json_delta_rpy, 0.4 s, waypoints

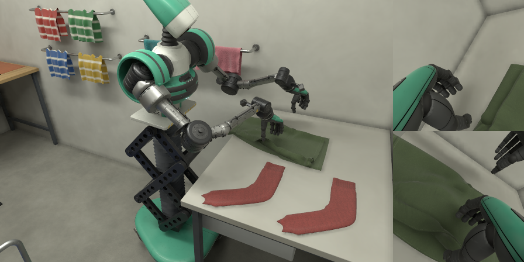R 428 159 262, 1 0 -100, 28 96 0, 61, tips 15 8 125, 21 85 126, 4 85 125, -13 85 122, -28 88 109. L 520 356 327, 4 8 -100, -58 -81 -9, 45, tips 15 -16 125, 21 -77 125, 4 -77 125, -12 -78 122, -27 -80 109. Base. Camera 705 -1031 976, -42 76 -50, 88 46 -4

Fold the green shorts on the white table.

{"right": {"position": {"x": -0.3, "y": -0.9, "z": -15.6}, "rotation": {"roll": 0.0, "pitch": 0.0, "yaw": -0.1}, "grip": 0.58, "thumb": {"thumb_x": 0.1, "thumb_y": 5.3, "thumb_z": 0.0}, "index": {"index_x": 0.0, "index_y": -3.3, "index_z": 0.0}, "middle": {"middle_x": 0.0, "middle_y": -2.1, "middle_z": 0.0}, "ring": {"ring_x": 0.0, "ring_y": -1.0, "ring_z": 0.0}, "little": {"little_x": 0.1, "little_y": -2.0, "little_z": 0.1}}, "left": {"position": {"x": 0.0, "y": 0.1, "z": -0.2}, "thumb": {"thumb_x": 0.1, "thumb_y": 0.5, "thumb_z": 0.0}, "index": {"index_x": 0.1, "index_y": -0.6, "index_z": 0.0}, "middle": {"middle_x": 0.2, "middle_y": -0.1, "middle_z": 0.0}, "ring": {"ring_x": 0.0, "ring_y": -0.3, "ring_z": -0.1}, "little": {"little_x": -0.1, "little_y": -0.3, "little_z": 0.0}}}
